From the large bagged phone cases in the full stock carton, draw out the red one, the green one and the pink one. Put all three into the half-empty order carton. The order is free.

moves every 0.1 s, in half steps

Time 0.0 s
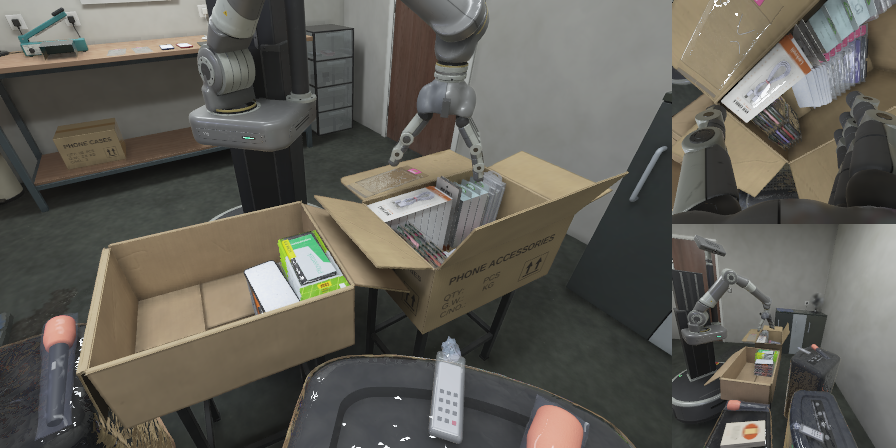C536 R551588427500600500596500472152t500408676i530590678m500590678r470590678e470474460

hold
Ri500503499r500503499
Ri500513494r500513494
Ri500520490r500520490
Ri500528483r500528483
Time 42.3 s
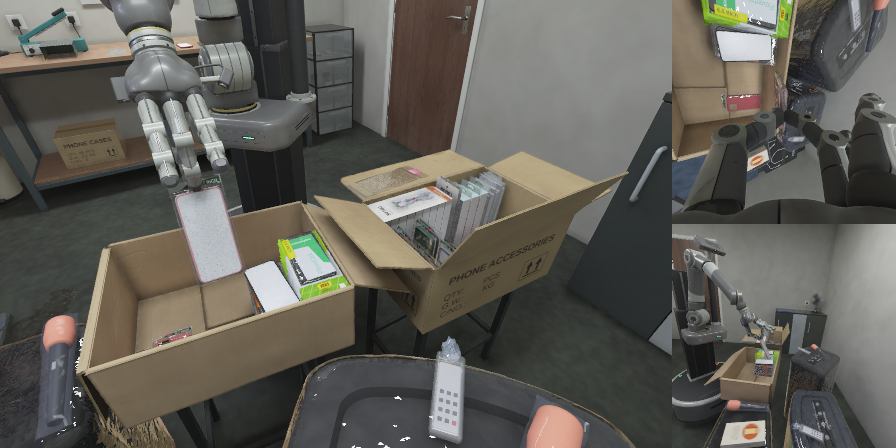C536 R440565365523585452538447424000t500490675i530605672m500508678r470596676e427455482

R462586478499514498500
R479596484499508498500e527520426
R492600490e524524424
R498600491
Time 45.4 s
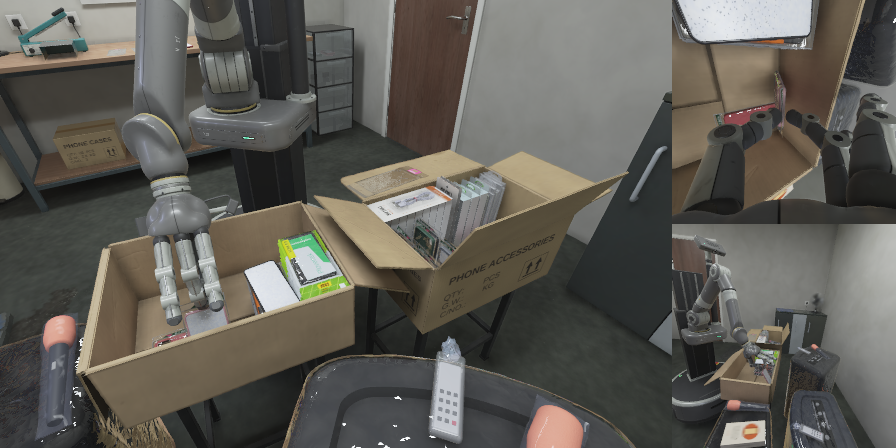C536 R435614355521582447530443424007t500484675i530607671m500514678r470598674e436473440

R491514520t500481501i500513490m500519501r500520489
R488526532i500509493m500515500r500519487
R484538537502500500500r500513490
R483548541506500501500i500513489m500503500r500509493
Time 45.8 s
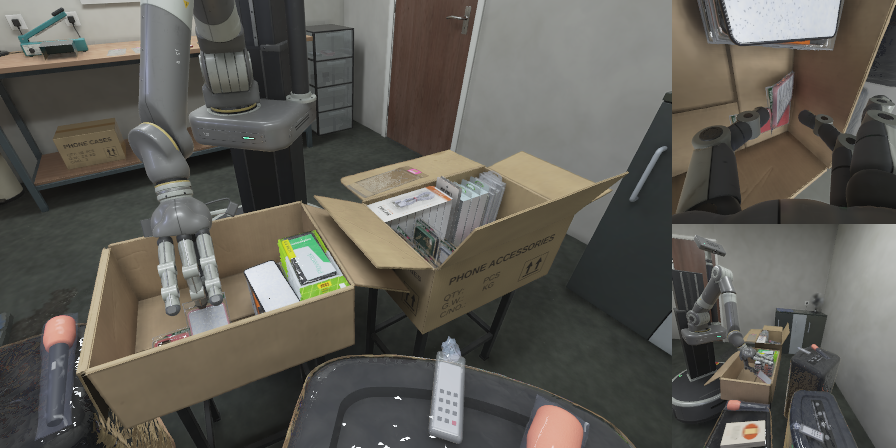C536 R432621362521583448531444423041t500467676i530613666m500531678r470620660e437475438

R486558540510500502500i500512490r500506496
R487564534513500505500i500509492
R490566524516500508500
R494562517519500507500i500504496r500501499
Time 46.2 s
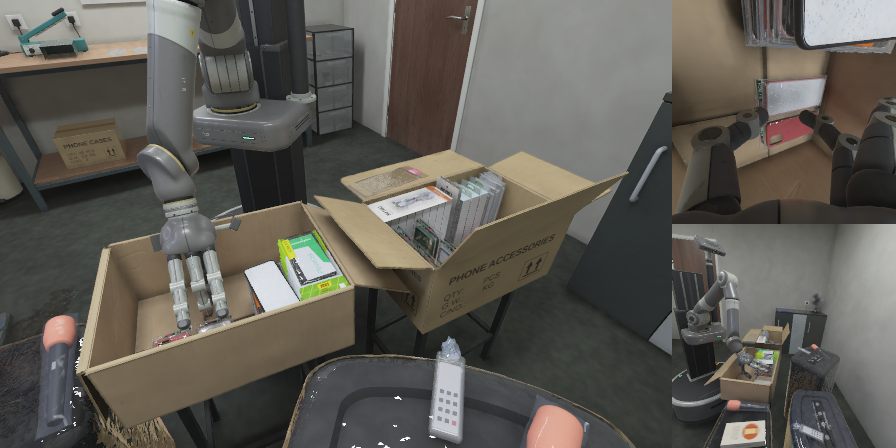C536 R430635369518589457533453418042t500466676i530620661m500532678r470623658e440482430

R497558512523500508500i500503497
R498546508522500510500i500503497
R499524506520500509500i500503497
R497508505517500506500i500503497e466496495
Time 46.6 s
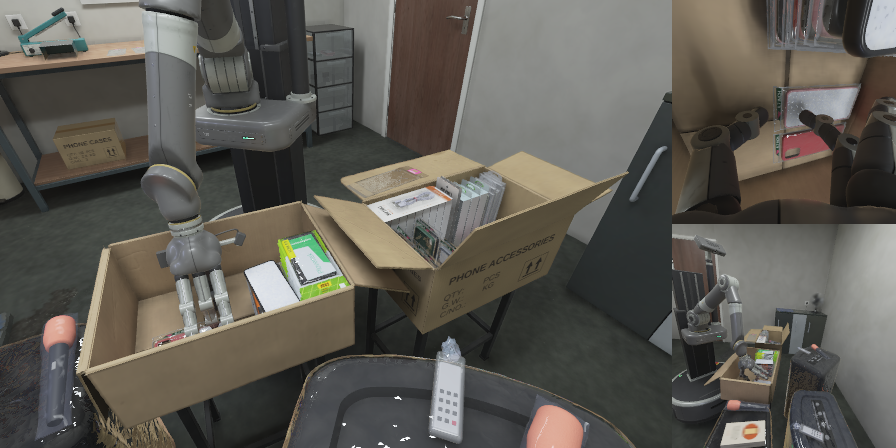C536 R429644371513595470535468412042t500466676i530618662m500531678r470623658e437487425

R498502501513502505500i500506494
R499504504513502505500e517506498
R495504511517500506500
R492498516519500507500
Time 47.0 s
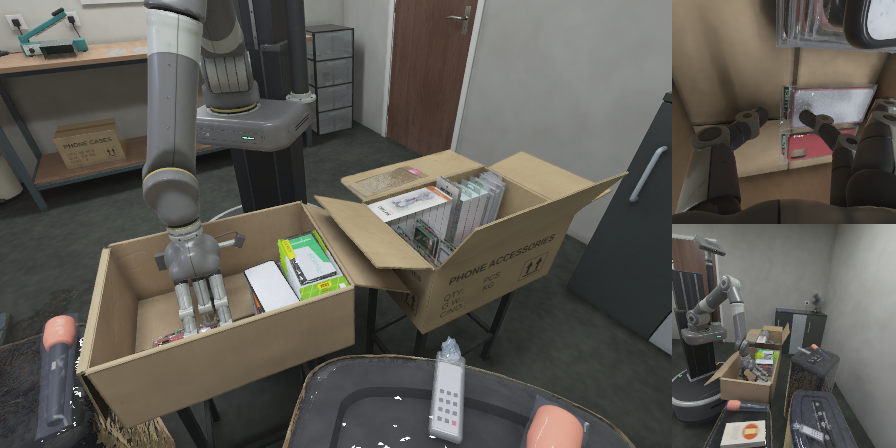C536 R428644372508598483536481409042t500466676i530619662m500531678r470623658e440488424

R494496515515500506500
hold
hold
hold
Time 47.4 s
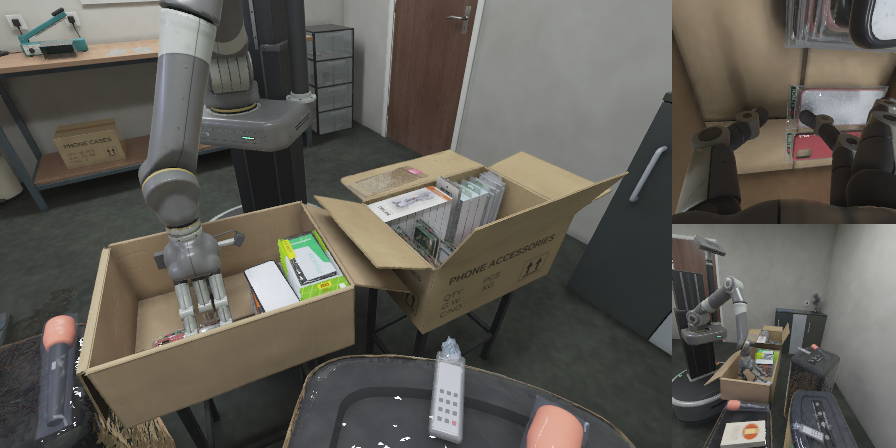C536 R427644374506599487536486408042t500466676i530619662m500531678r470623658e447489425

R500478500
R500454502t500505500m500495500
R504440501500498500500t500512500m500488500
R504436499500494500500t500513500m500488500
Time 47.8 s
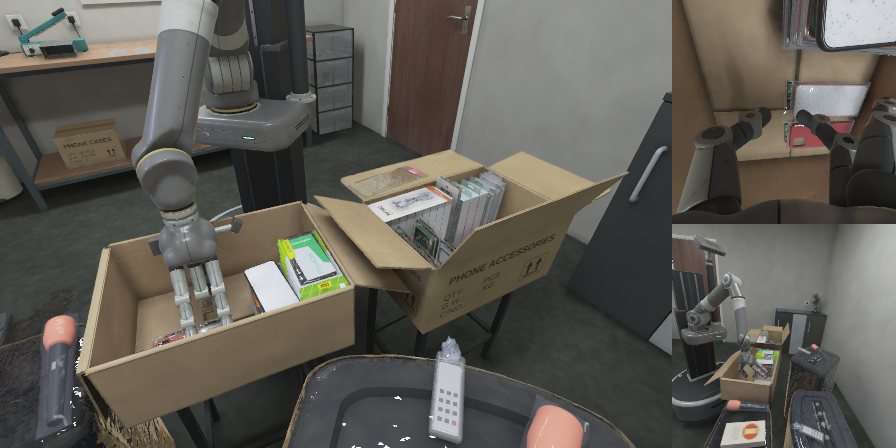C536 R427636374506599487537486408034t500470676i530619662m500527678r470623658e449484430

R508422494500486500500t500513500m500487500
R513408491498480500500t500502499m500497499
R517402490498476500500t500505498i500504496m500492497r500499500e501454560
R519400490498474500500t500503500i500506495m500498500r500501499e497458559
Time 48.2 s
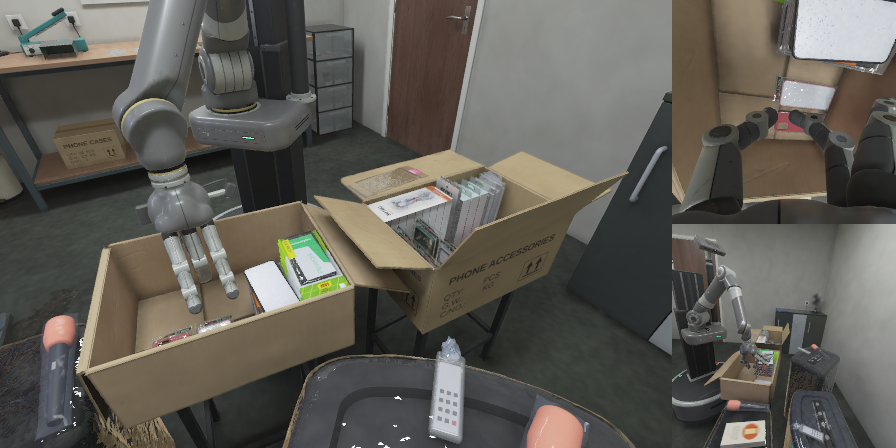C536 R431613372508599486551484416011t500480675i530619662m500515677r470621660e449474443

R523400489498472500500t500505499i500505496m500493498r500501499e489460557
R529404493500472498500t500508497i500501499m500489496r500499501e484464556
R547416504500470498500t500502501i500503497m500499501r500504496e488470555
R566432515500468500500t500500501i500502498m500501501r500504496
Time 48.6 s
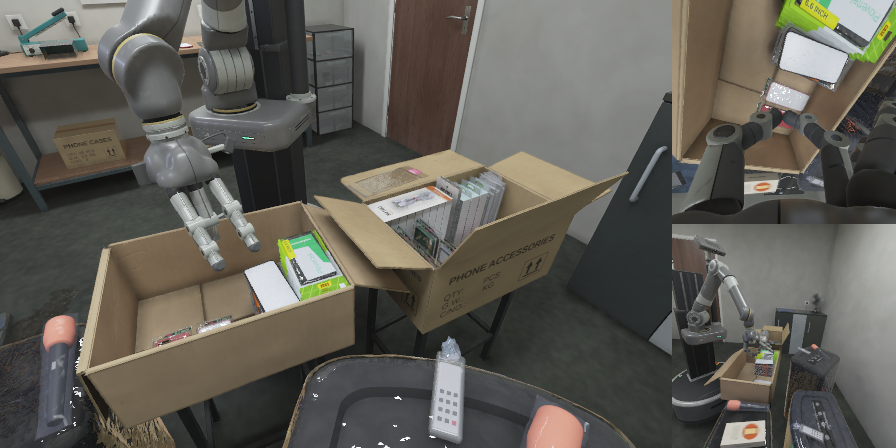C536 R437595372512598487567482427000t500486674i530621660m500508675r470620661e446465456

R584450528500468500500t500503499i500498502m500496499r500501499
R591464532502470500500t500499500i500501499m500500501r500504496
R592474534502470500500t500504499i500497502m500495499r500502498
R596480535500468500500t500499501i500502498m500502501r500505495
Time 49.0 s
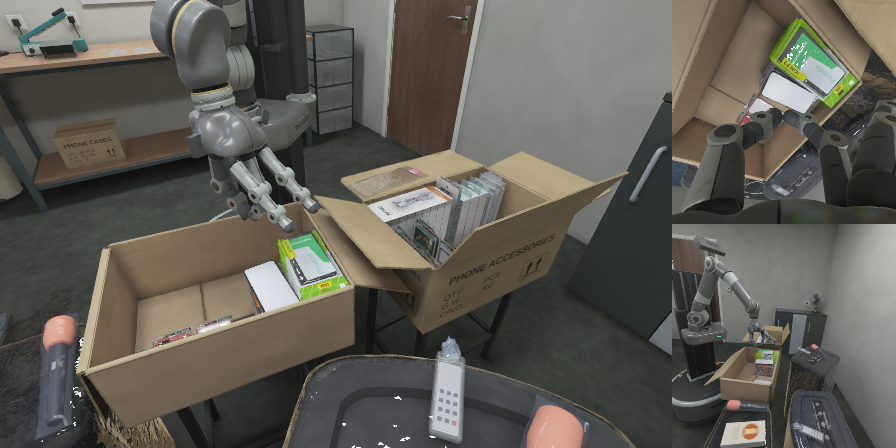C536 R460586379514599491584483448000t500486675i530619662m500508676r470619662e445461466

R596486535500468500500i500505496m500504501r500503497
R596492535502468500500t500499501i500508493r500503497
R596496535502468500500i500504496m500503501
R596498535500466500500r500507494e525504508
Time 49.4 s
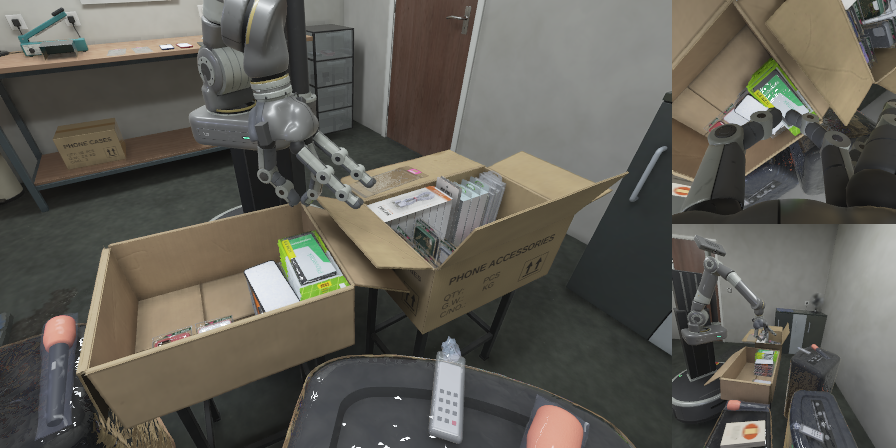C536 R481584387515599495594484471003t500485676i530625657m500512678r470617663e448461470

R598500538500466498500e529506507
R598502538500468498500r500508493
R596502535500468500500r500503497
R596502535500468500500
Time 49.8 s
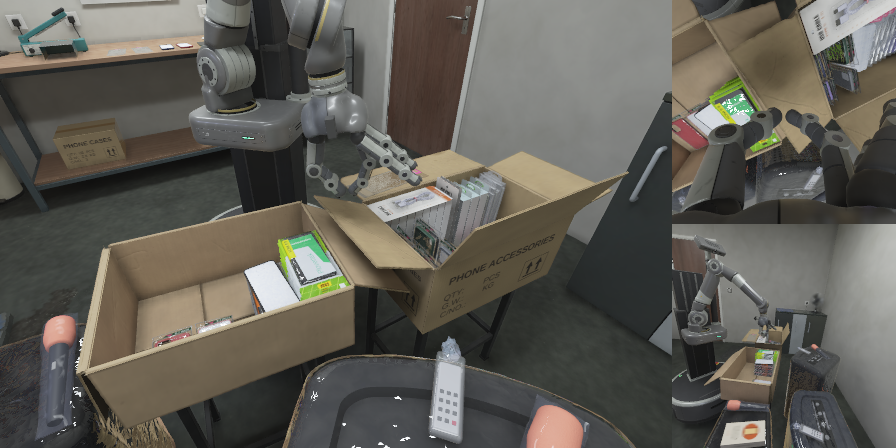C536 R503584395516599499599484496004t500485676i530625657m500512678r470625657e454462471

R596510535500468498500
R594522535500468498500
R590534534500470500500
R587542533500472500500
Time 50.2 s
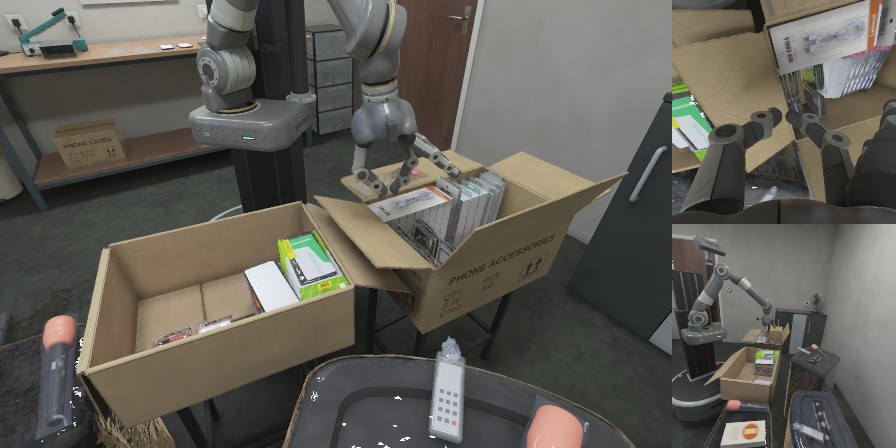C536 R524590403515599503597485519004t500485676i530625657m500512678r470625657e464467468

R583552530500474498500e557534486
R577560528500474498500
R572560527500476500500
R562556522500480498500
